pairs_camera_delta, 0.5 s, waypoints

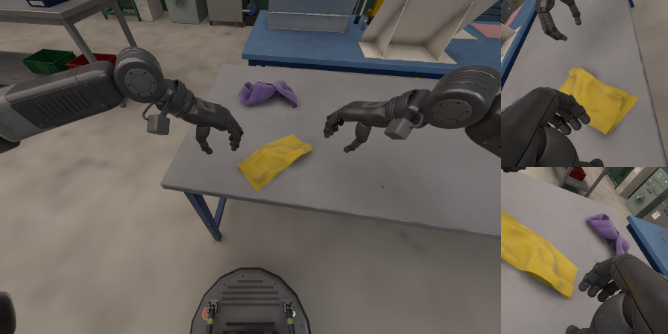R 233 -71 475, -5 52 85, -58 -71 40, 47, tips 14 16 124, 21 78 126, 4 78 126, -13 78 122, -28 80 109. L -75 -50 461, 1 58 82, -96 22 -15, 47, tips 15 -16 124, 21 -78 125, 4 -78 125, -13 -78 122, -27 -80 109. Base. Head 0 46. Camera 464, 0 -58 -81

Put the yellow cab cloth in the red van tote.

R: position x=+0 y=+0 z=+0 rotation rx=-0.1 ry=+0.0 rz=-0.1 grip=+1 thumb thumb_x=+0 thumb_y=+1 thumb_z=+0 index index_x=+0 index_y=+0 index_z=+0 middle middle_x=+0 middle_y=+0 middle_z=+0 ring ring_x=+0 ring_y=+0 ring_z=+0 little little_x=+0 little_y=+0 little_z=+0 | L: position x=+41 y=+10 z=+19 rotation rx=+0.1 ry=-3.7 rz=-5.5 grip=+2 thumb thumb_x=+0 thumb_y=+2 thumb_z=+0 index index_x=+0 index_y=-2 index_z=+0 middle middle_x=+0 middle_y=-1 middle_z=+0 ring ring_x=+0 ring_y=-2 ring_z=+0 little little_x=+0 little_y=-2 little_z=+0 | base forward=+0 left=+0 turn_left=+0.0
